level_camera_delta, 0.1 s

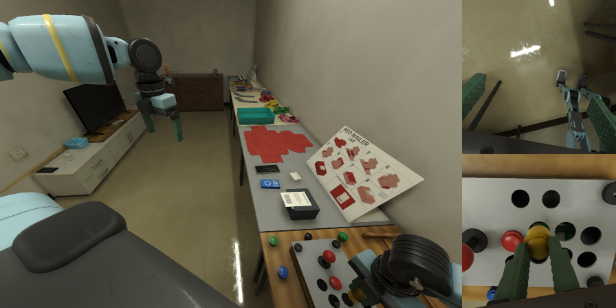R 336 529 108, 1 100 1, 31 1 -95, 22. L -211 236 435, 0 100 0, 89 0 -45, 110. Base. Camera 649, 0 59 81, 100 0 0

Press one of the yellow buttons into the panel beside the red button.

R497516500500499501491 L500500500 B500500500
